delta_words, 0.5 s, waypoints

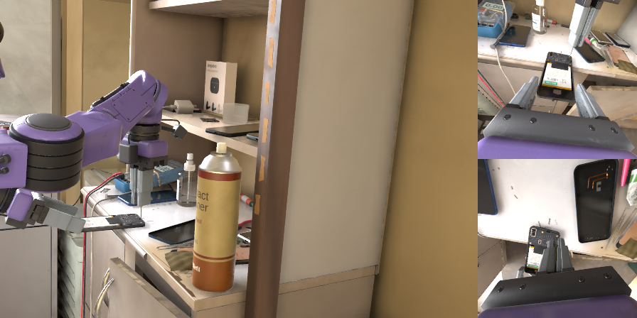R -177 291 999, 1 100 0, 79 0 -61, 7. L -303 333 969, 81 41 41, 45 0 -89, 72. Camera 350, 1 19 98, 100 -7 0

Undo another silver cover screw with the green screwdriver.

R left 12 near 4 cw 78 close 7 L right 0 close 3
